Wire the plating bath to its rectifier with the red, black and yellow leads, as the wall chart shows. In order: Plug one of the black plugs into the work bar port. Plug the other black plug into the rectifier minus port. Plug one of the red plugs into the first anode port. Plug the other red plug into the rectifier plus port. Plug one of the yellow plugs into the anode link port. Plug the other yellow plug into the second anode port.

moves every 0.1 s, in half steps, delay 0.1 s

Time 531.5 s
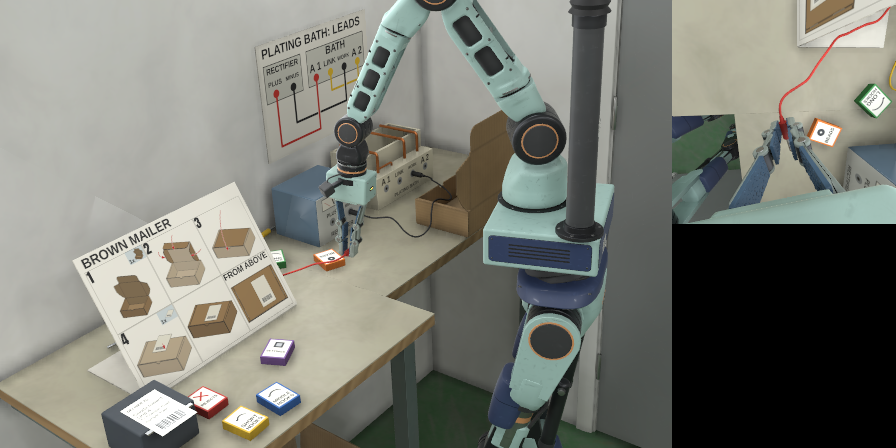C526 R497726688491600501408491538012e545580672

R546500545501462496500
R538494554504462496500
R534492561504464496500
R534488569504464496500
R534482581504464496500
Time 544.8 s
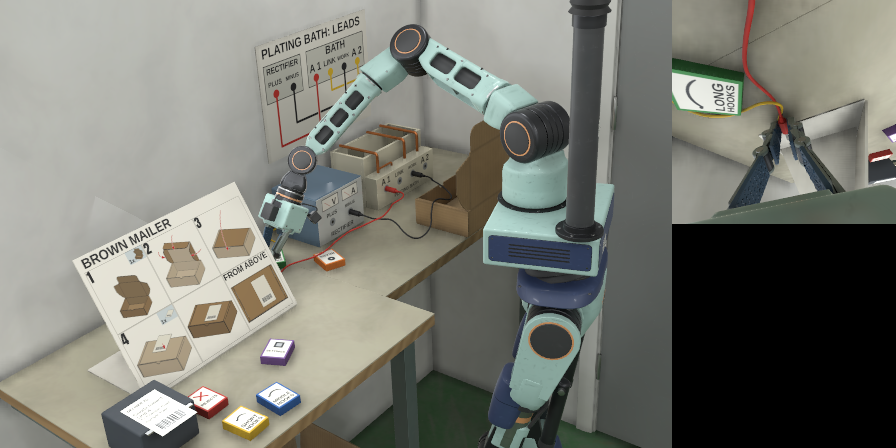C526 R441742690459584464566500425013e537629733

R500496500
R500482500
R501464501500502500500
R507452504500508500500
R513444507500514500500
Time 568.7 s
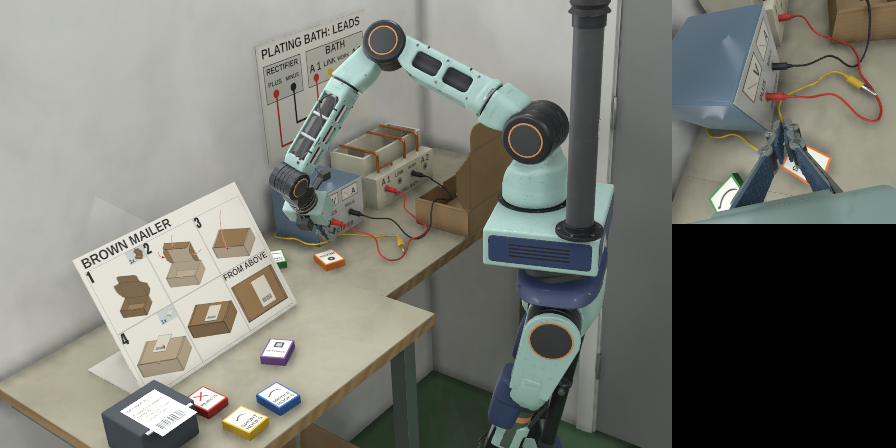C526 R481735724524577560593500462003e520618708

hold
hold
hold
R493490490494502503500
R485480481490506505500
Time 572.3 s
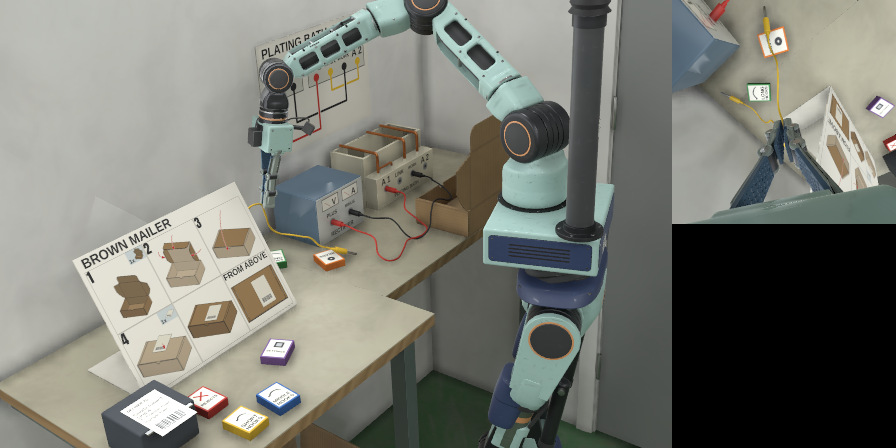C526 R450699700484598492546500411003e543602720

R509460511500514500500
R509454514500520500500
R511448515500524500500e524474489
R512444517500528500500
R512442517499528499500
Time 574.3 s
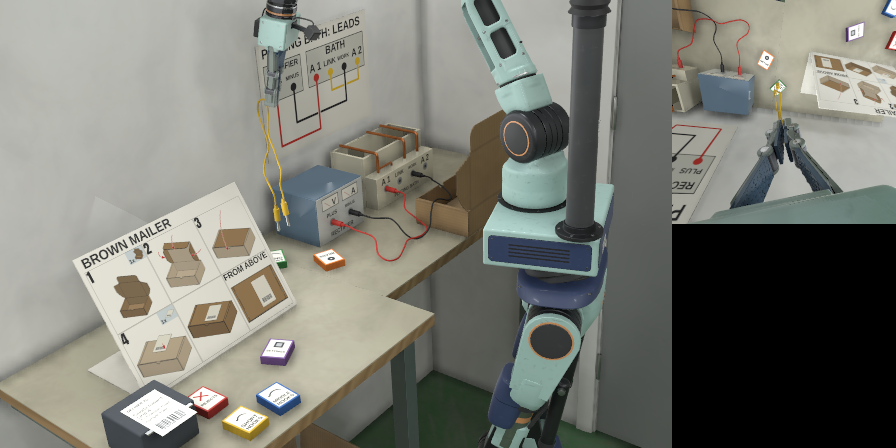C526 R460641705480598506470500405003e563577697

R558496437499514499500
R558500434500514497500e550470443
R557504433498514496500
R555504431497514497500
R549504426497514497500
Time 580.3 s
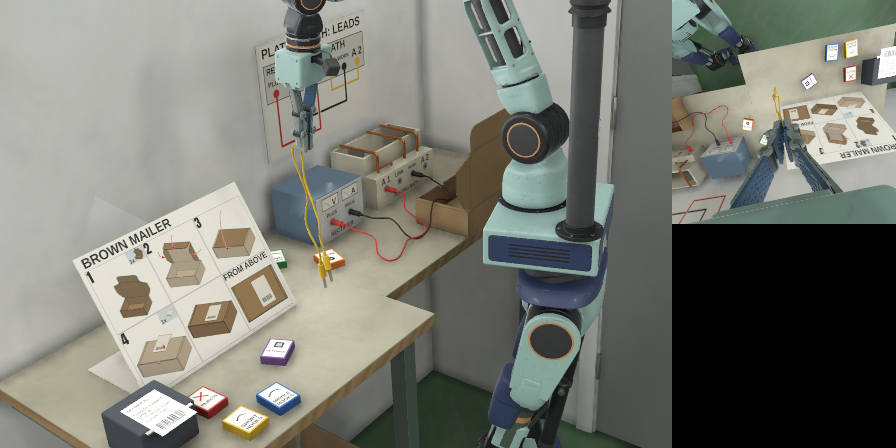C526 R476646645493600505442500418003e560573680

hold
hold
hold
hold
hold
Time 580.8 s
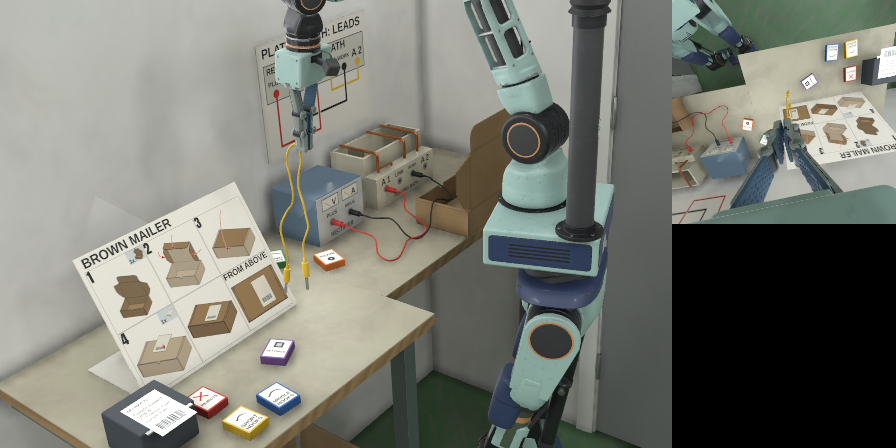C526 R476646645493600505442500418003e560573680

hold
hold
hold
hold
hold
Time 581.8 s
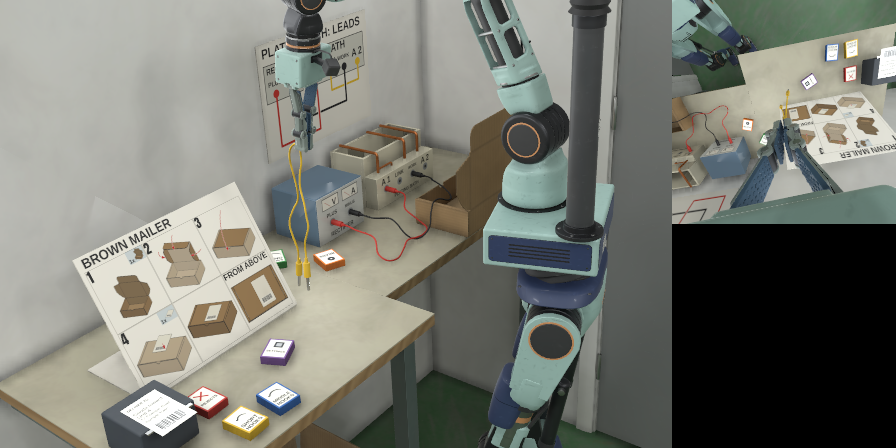C526 R476646645493600505442500418003e560573680

hold
hold
hold
hold
hold
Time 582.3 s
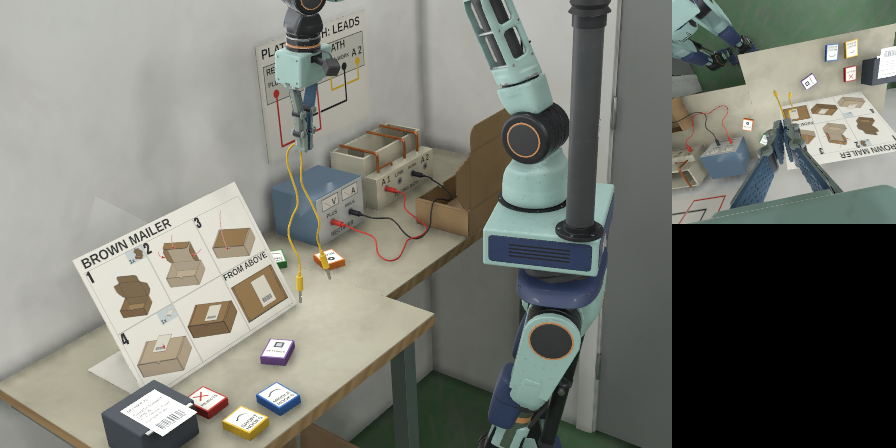C526 R476646645493600505442500418003e560573680

hold
hold
hold
hold
hold
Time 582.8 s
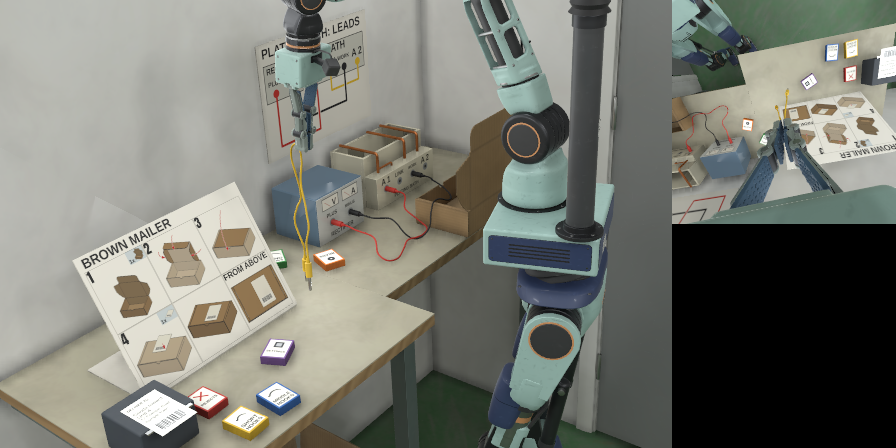C526 R476646645493600505442500418003e560573680

hold
hold
hold
hold
hold
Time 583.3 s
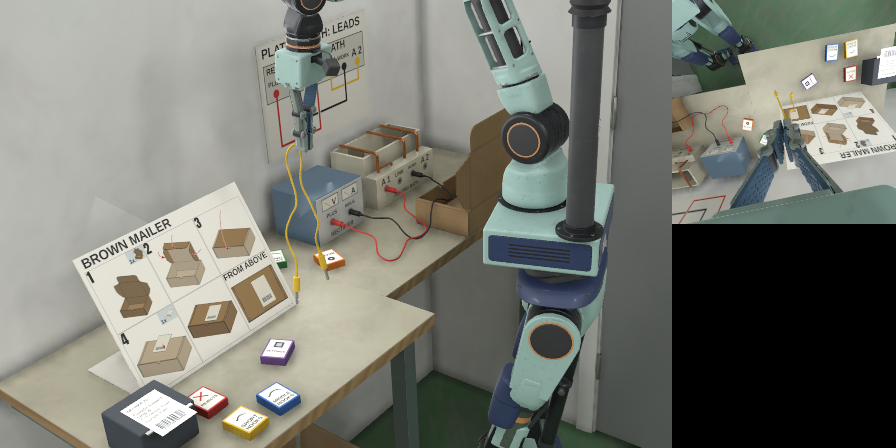C526 R476646645493600505442500418003e560573680

hold
hold
hold
hold
hold
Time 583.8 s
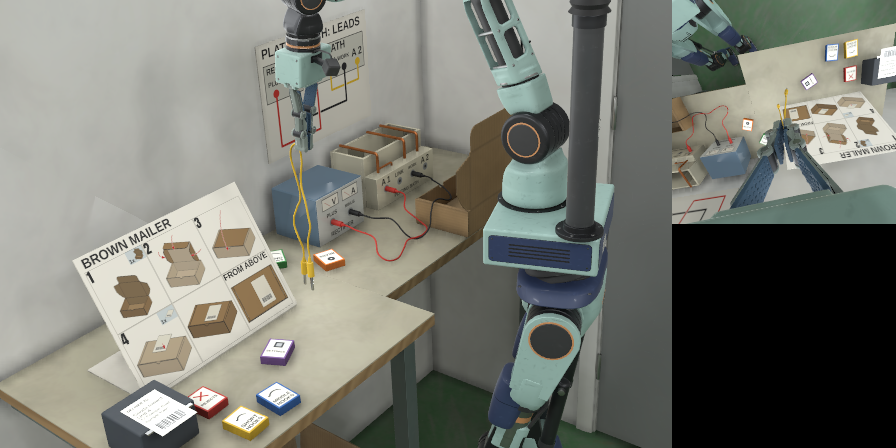C526 R476646645493600505442500418003e560573680

R500516500e495504509
R501532501
R503544503499500499500
R506550505
R512554508499500499500
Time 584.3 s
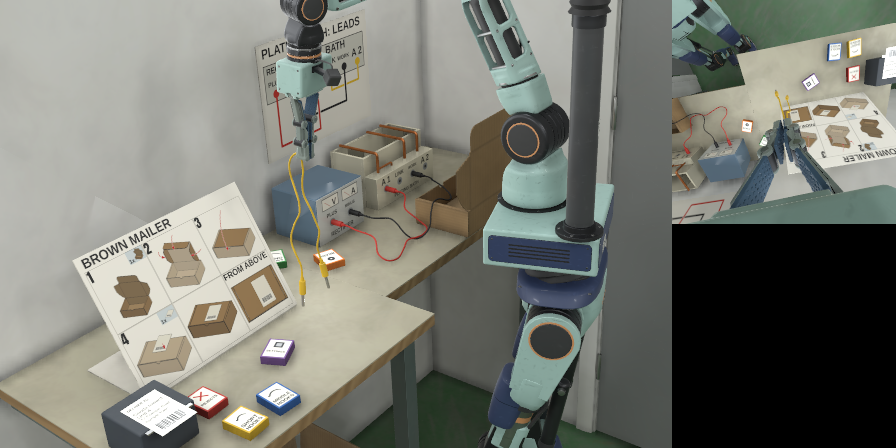C526 R477653645493600505442500418003e559574682

R520552511
R532546516499498499500
R539538520499496499500
R542536522e539486496
R545534522499496499500e541486491
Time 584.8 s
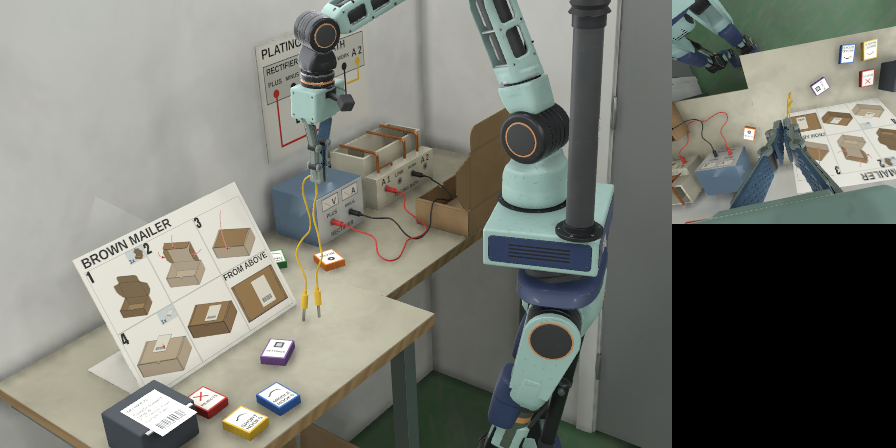C526 R484666649494600503444500417003e567571682

R546532524500496497500e543486483
R545534525501496499500e541488476
R541536527
R538538530500496497500
R537544534499492499500
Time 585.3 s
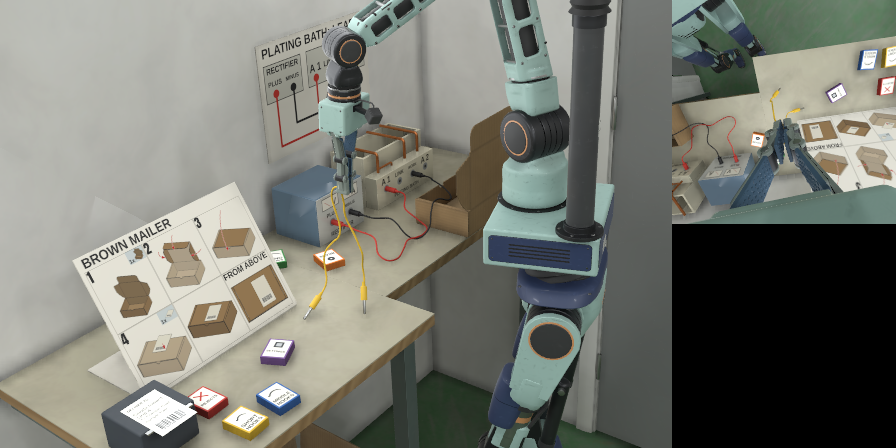C526 R496676656495600503446500416003e577568675

R537552537500488500500
R536558541500484500500
R532560545501482499500
R527562550501482499500
R527564547501482501500
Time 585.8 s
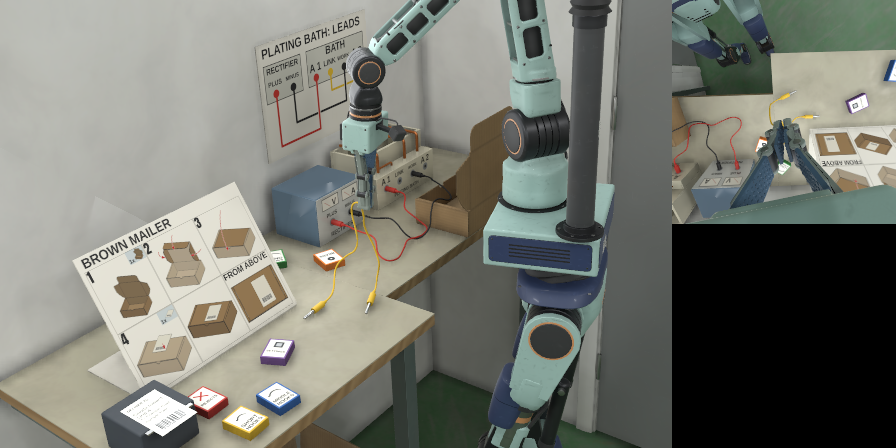C526 R505689665495600502456500410003e579568674

R527564544501484501500
R524564544501486501500
R523568543500482500500e470520562
R523572543501478501500e467524562
R522572544503476503500
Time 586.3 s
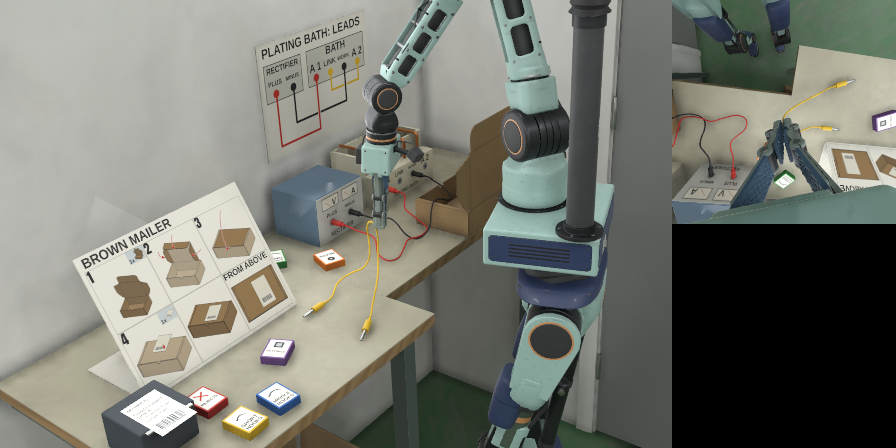C526 R512707677494600501472499404003e574571689

R520572543504472504500
R517574543503472506500
R517572540502472504500
R517566538501476501500
R515558533501480501500
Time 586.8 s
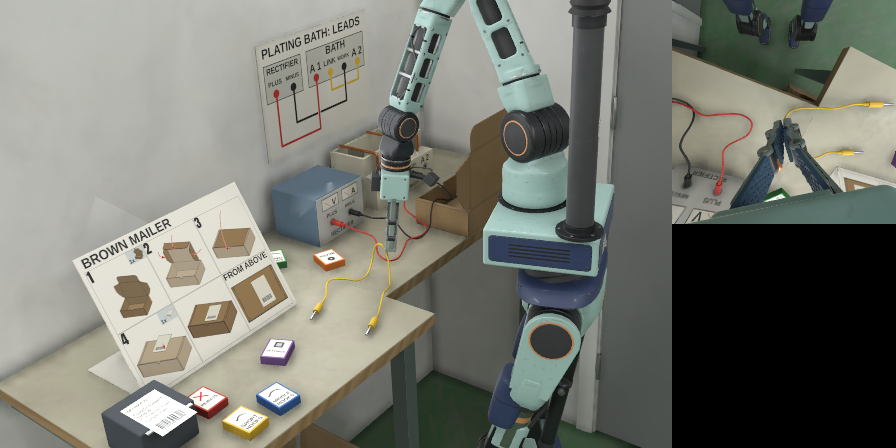C526 R518729689490600499499499400003e560581703

R509542525503488503500
R508526515503494500500e471510493
R505512507503496500500e487506499
R500504506e494502500
Re496500499
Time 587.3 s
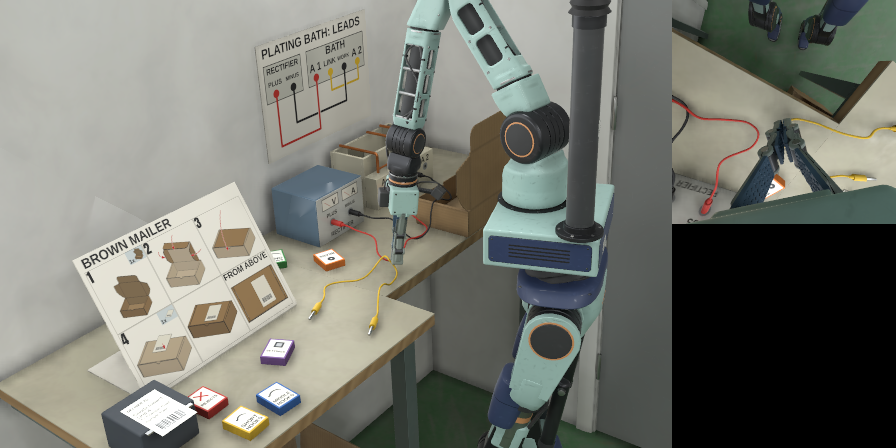C526 R521738694489599499508500400002e553584703

R499500501
hold
hold
hold
hold
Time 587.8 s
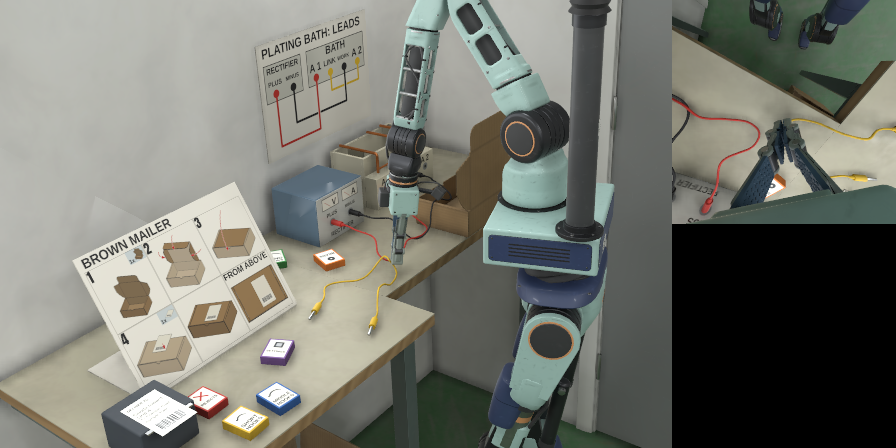C526 R521738694489599499508500400002e553584703

hold
R500500500500500500533
hold
hold
hold
hold
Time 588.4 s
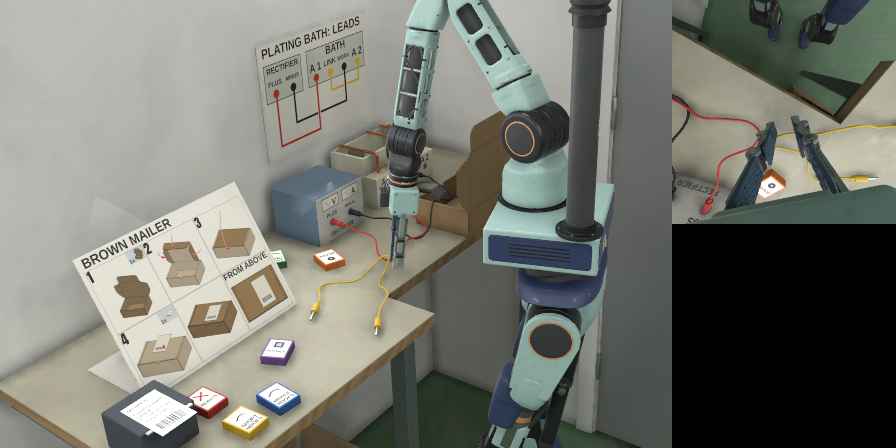C526 R521738694489599499508500400035e553584703

hold
R499494499500498500500
R498480496500496500500
R493478490500490500500
R484486482499478501500
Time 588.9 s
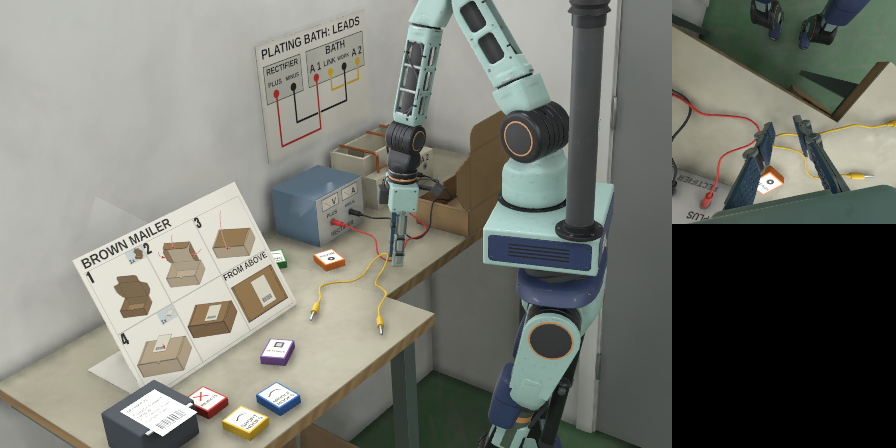C526 R520734693489599499512500401035e557582704

R474496478500468503500
R475500477500464503500
R476498473499462504500
R475498471499464504500
R476498464497464503500
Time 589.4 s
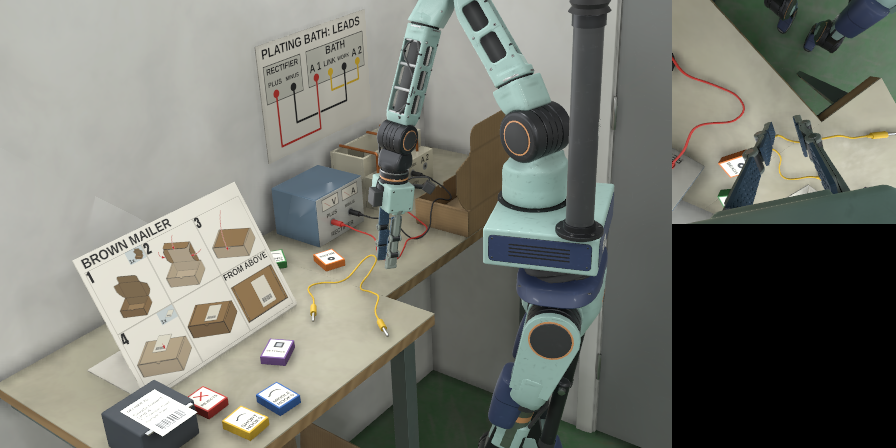C526 R513734687487599494543501410035e556585708

R478498456496462504500e497516521
R483500454495464509500e495514517
R487500452495464509500e492514514
R490500449493464507500e491514516
R489500444490464507500
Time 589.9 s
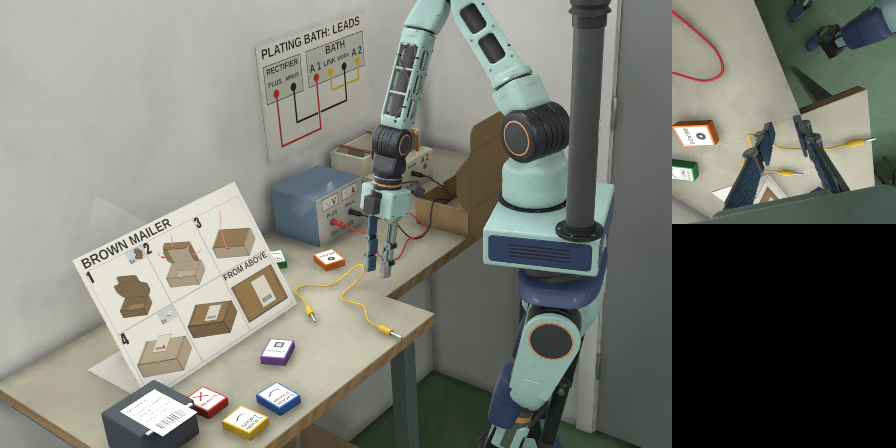C526 R509733675485598486569500427035e554588712

R492500441489466509500
R493502442488466508500
R496504436486466509500
R494506432485468508500
R496508431485468508500
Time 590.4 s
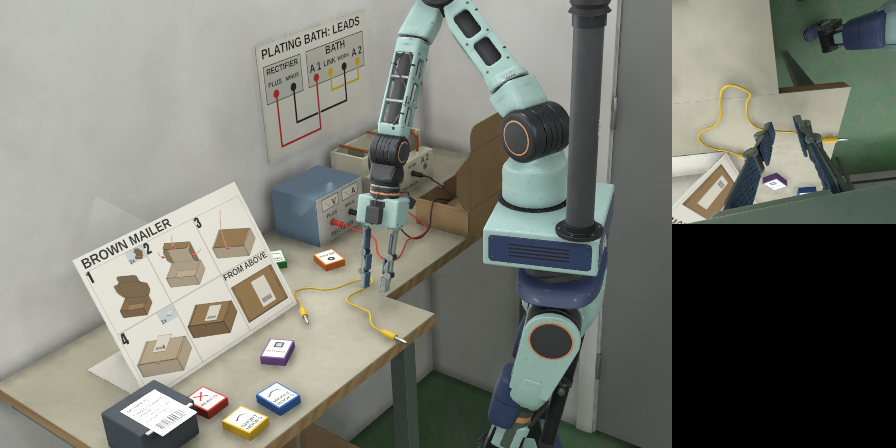C526 R507734657485594469590500456035e549596718

R495508441483470506500
R497506453486478503500
R497504465490486502500e487542526
R500504473494490503500e489524512
R501504487e495512506
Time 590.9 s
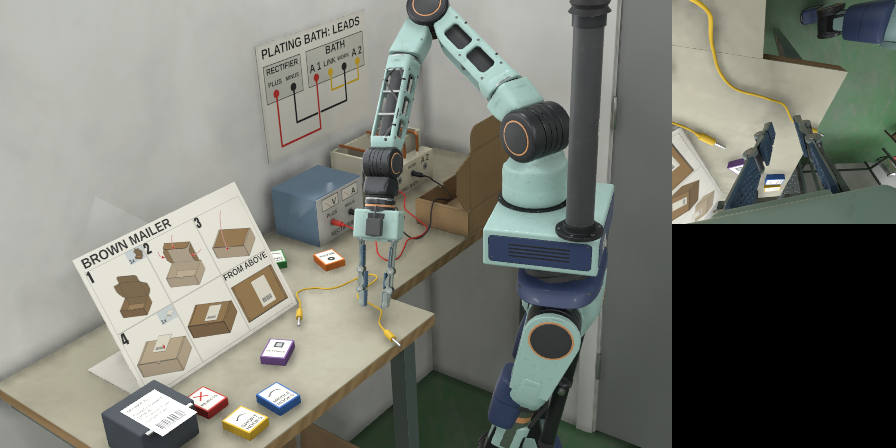C526 R506735645488589457596500474035e545608727

Re499504501
R499500499
hold
R500500500
hold
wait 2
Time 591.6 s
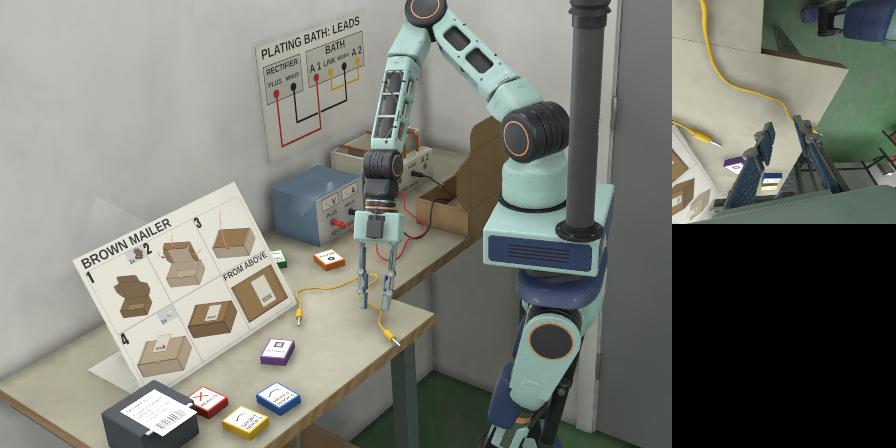C526 R506736644488589456597500474035e544609727

hold
R501500496500494500500
R502500489500488500500
R502500483499480499500
R504500481500474500500
R505500480500470500500
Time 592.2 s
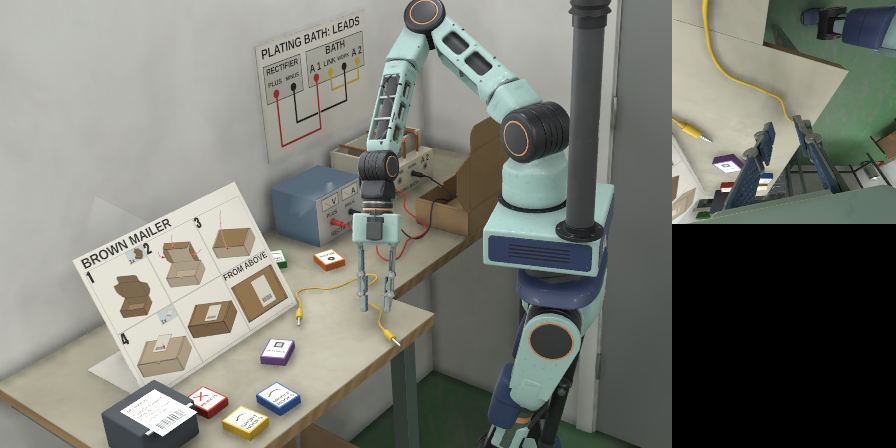C526 R506736641494589455599500488035e543616731

R503500479500468500500
R503500479499468499500
R505500480500468500500
R505500480500466500500
R503500479500466500500
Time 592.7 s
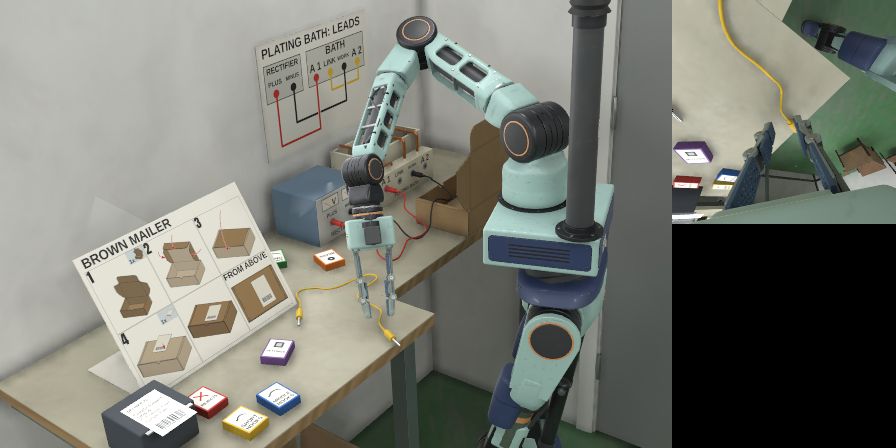C526 R507735636508589455598500519035e538627733

R503500479500470500500
R504502481500476500500
R502500486500482500500
R501500490500488500500
R501500493500494500500
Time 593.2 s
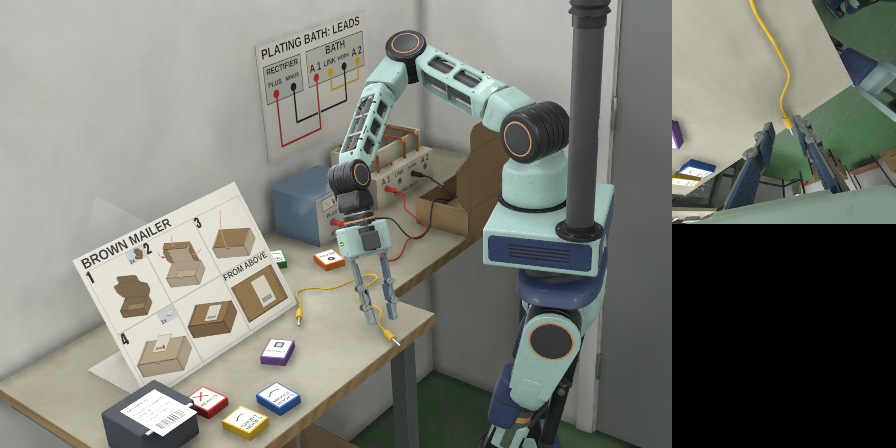C526 R508735631517589458592500539035e532632730

hold
hold
hold
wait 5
R507508495500498500497
R511516491
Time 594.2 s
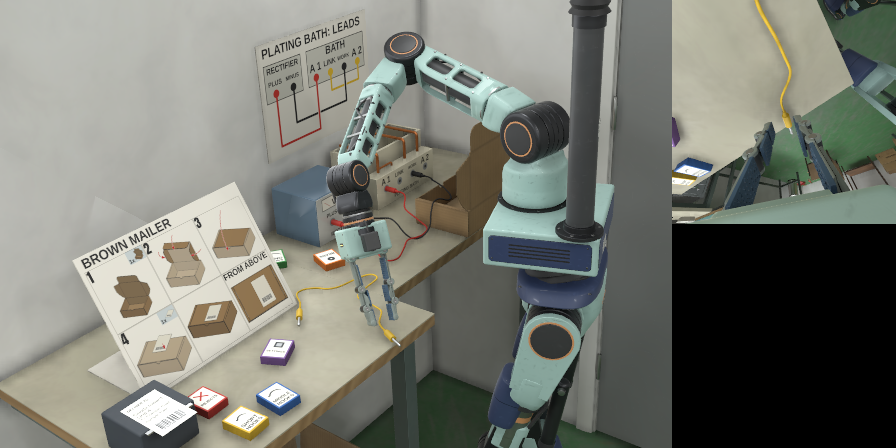C526 R509736631518589458592500540035e531632730

R511520491500498500496e488512492
R508520491501498501497e490512496
R505518494e490510493
R503516494e490506490
R500512497
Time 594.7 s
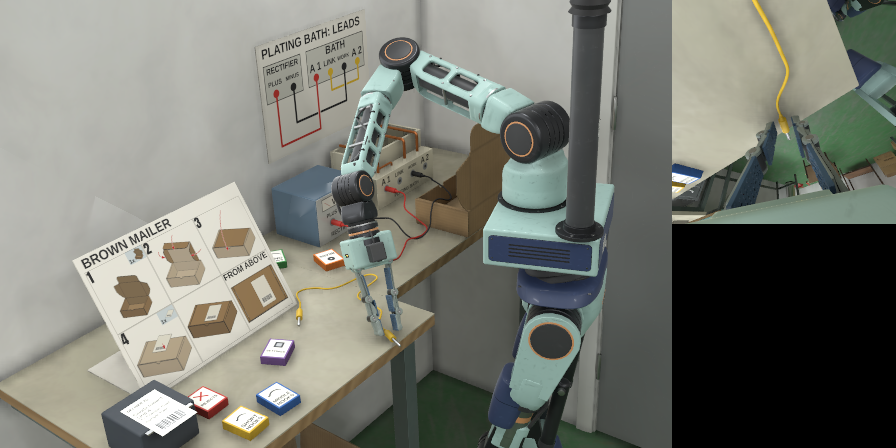C526 R511741629518589459591500541029e528635728

R501506499
hold
R500502500500500500471
hold
hold
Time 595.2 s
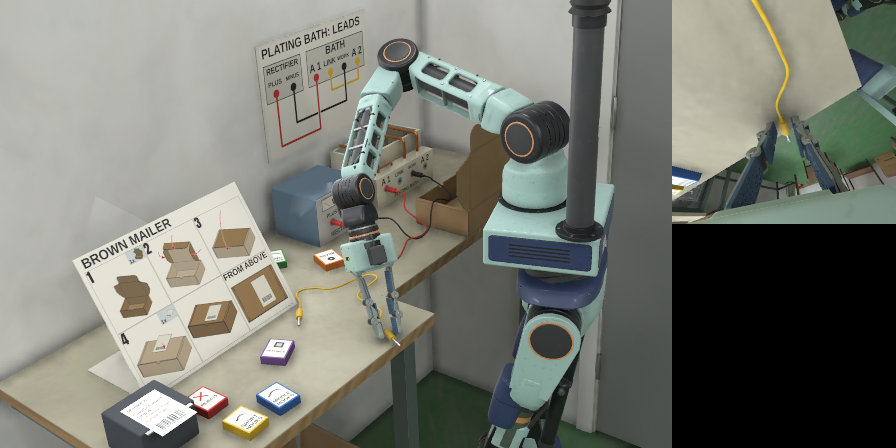C526 R511742629518589459591500541019e528635728

hold
hold
hold
R500496500
R500484503500502500500
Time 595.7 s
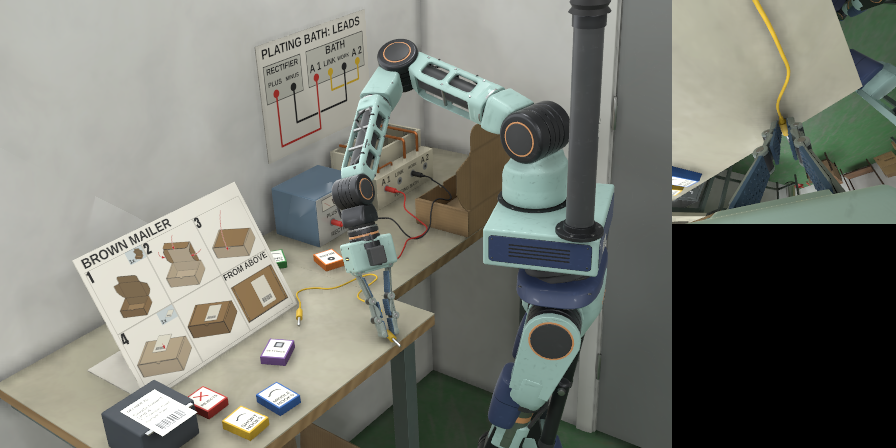C526 R511742629518589459591500541012e528635728

R499472510500506500500
R499468521503516500500
R497470533503526500500
R496474537503534500500
R494476538504536501500
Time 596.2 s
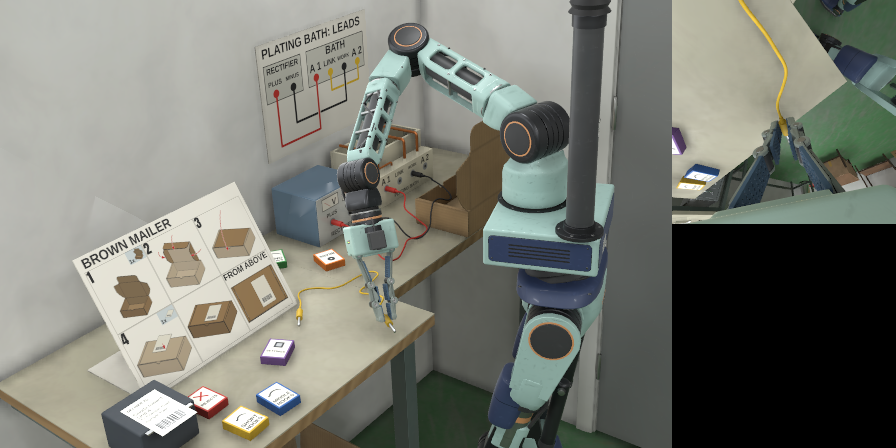C526 R510734635510590458597500523012e537625731

R496476537504536501500e546446507
R496476534504536501500e544448503
R496478537504536498500e544446497
R497478541504536498500e546442488
R498478547506536500500e552442491
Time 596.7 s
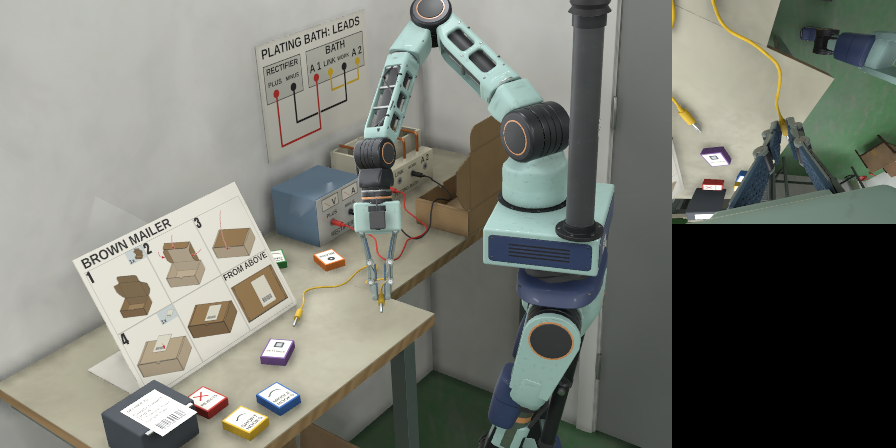C526 R509728645496592461599500489012e549609731

R501478555506536500500
R503478565504536498500
R504478575504536498500
R506482576506536497500
R506486571506536497500
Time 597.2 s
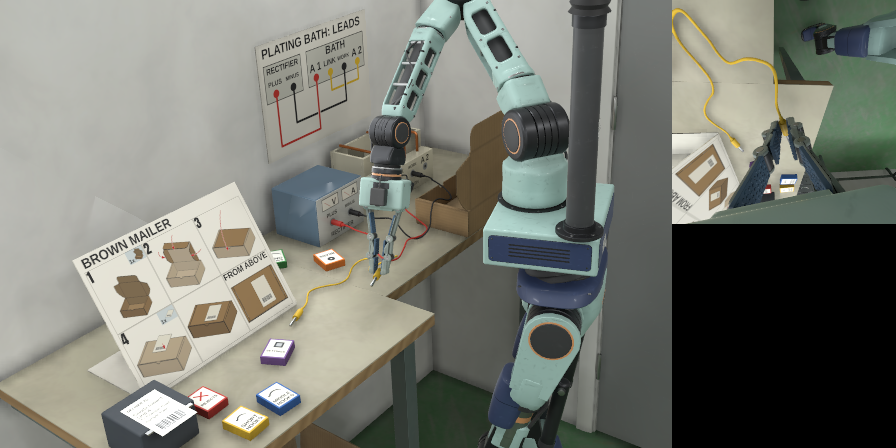C526 R510722663485594469590500456012e567596729

R506490568506538497500
R508490568506536497500e546470480
R507490569504536496500e545476484
R507490572504538496500e542476481
R509492573504536496500e537478480
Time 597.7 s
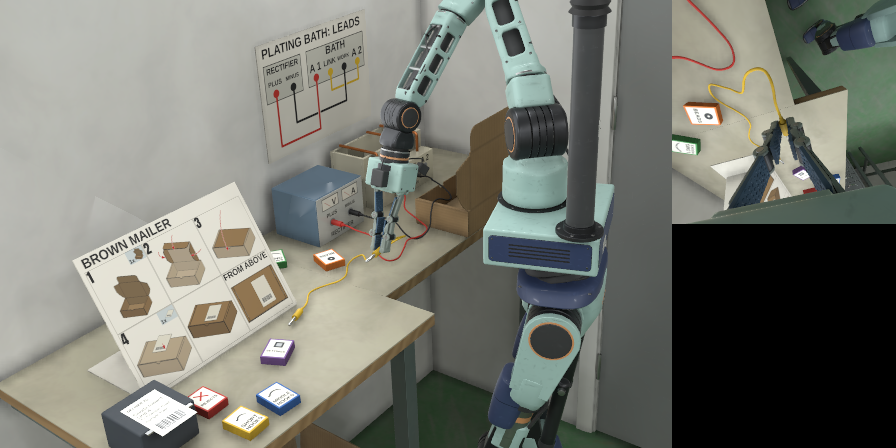C526 R512720682479596479569499428012e580589724

R512492579504536496500e538482483
R513490589504534496500e542490493
R514490600504534496500e547496500
R515492601503534497500e545502501
R515492601501536499500e543502501
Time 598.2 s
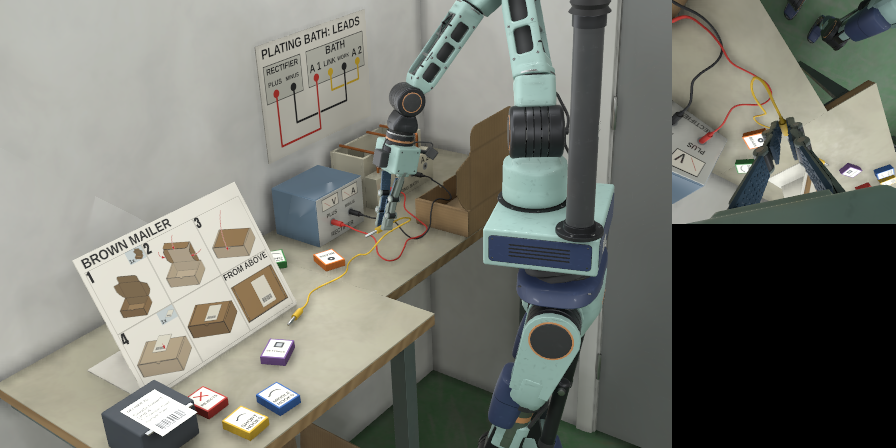C526 R515717706477597489542499409012e593587723

R515492598503536500500e534498499
R514494594503536500500e522498496
R516498594501538499500
R519498597501538499500
R524500601501536501500
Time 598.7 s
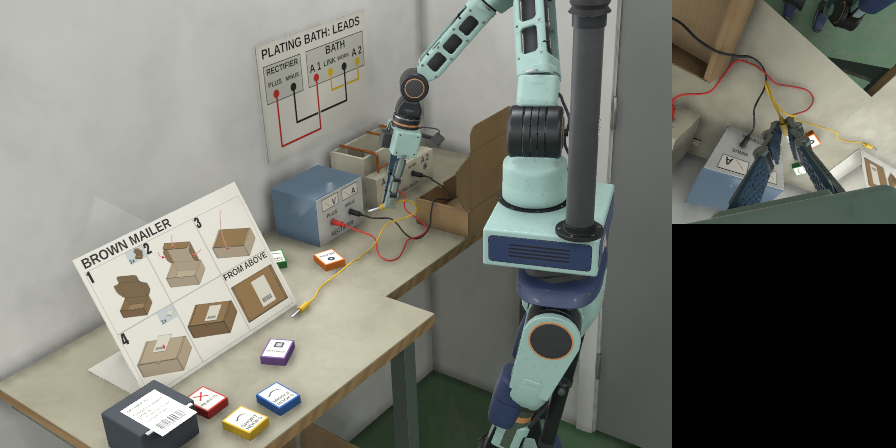C526 R520716732476597497509499400012e600588723

R525504599502534504500
R526506592502534507500
R527508582502536510500e521508503
R528510572505536510500e514502499
R527510568505536510500e503498497
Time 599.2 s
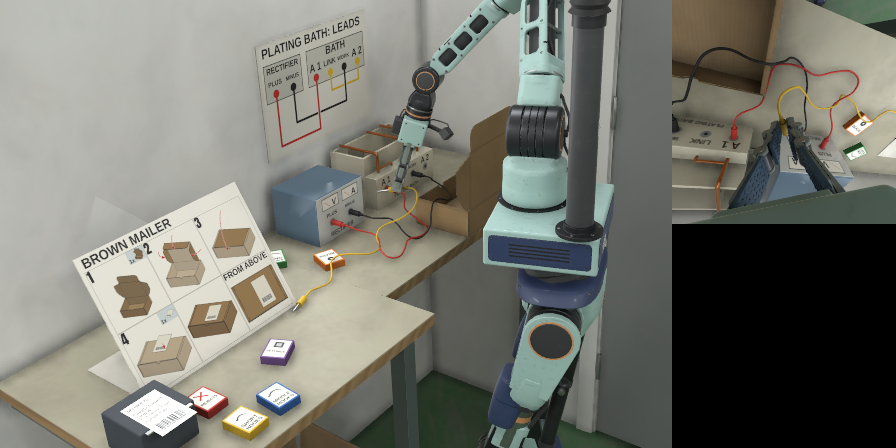C526 R527718756470595507476500403012e606591725

R528514567505536510500
R528518567505534510500
R531526570506532508500
R534532569505528507500
R535538565506526508500
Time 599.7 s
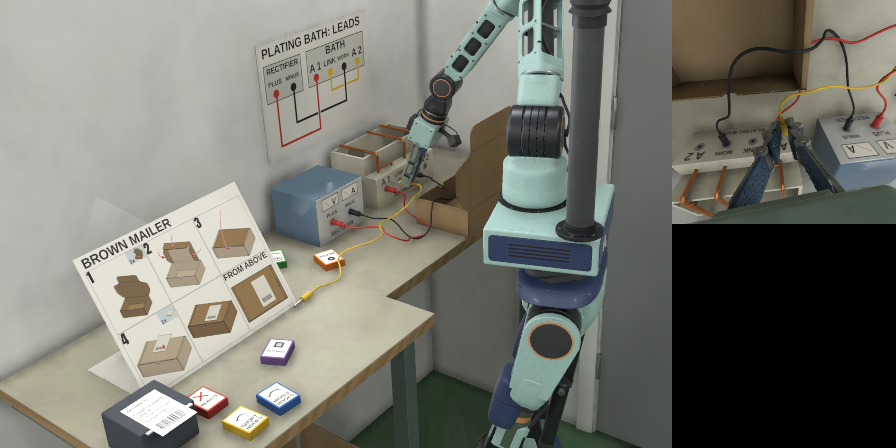C526 R535725774466592520448499415012e604592727

R536540558506524508500
R527532541506518505500
R518524528506512503500
R509514514
hold
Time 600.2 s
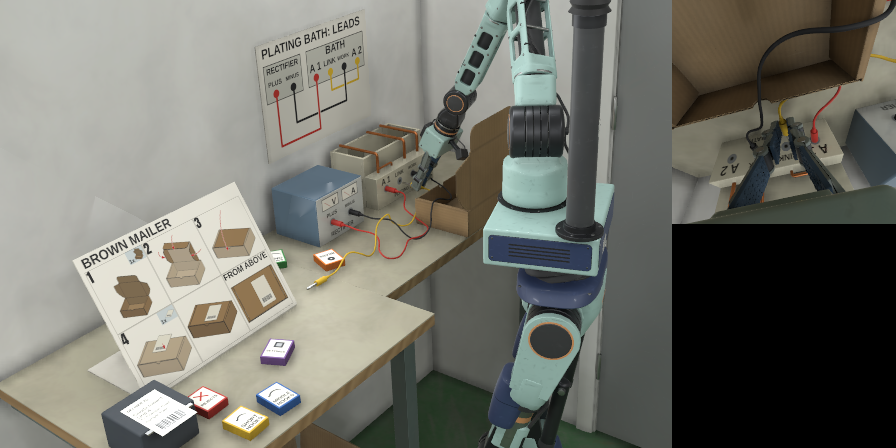C526 R541733784465589529436500423012e596594731

R501500501
hold
hold
hold
hold
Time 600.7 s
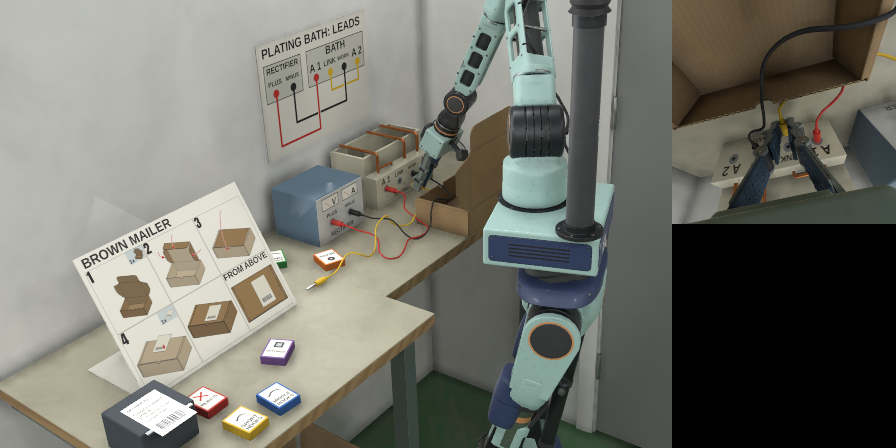C526 R542733784465589529436500423012e595594731

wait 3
R498500509
R495500517
R494500519
R492500514
R489500512
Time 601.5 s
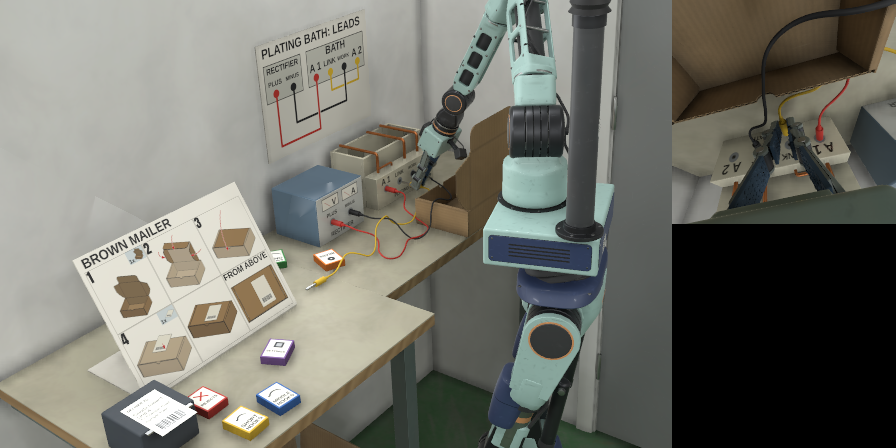C526 R541733787465589529436500423012e598596732

R488500510500500500500
R489500509
R489498509
R488498510
R488498510501500501500
